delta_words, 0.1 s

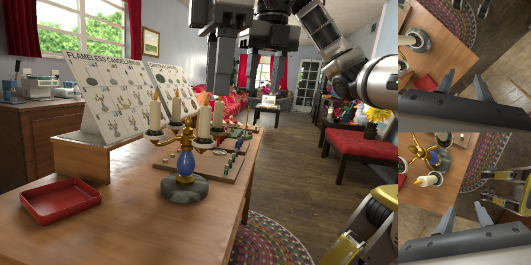R 136 13 503, 0 100 0, 96 0 27, 46. L 27 13 348, 0 100 0, 17 0 -99, 46. Base. Camera 340, 2 24 97, 100 -7 0

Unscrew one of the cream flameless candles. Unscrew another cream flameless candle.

R right 0 tipaway 0 L right 0 tipaway 0 B544500500
